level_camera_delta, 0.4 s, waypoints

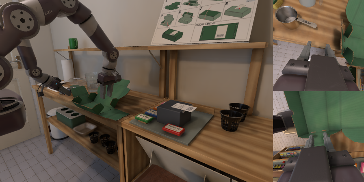R -168 238 787, -20 97 16, 63 0 78, 35. L -459 267 961, 45 70 55, 78 0 -63, 50. Base. Camera 1134, -1 27 96, 100 3 0

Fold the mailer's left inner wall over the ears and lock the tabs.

R504509499502501499545 L527492525496501503500 B500500500
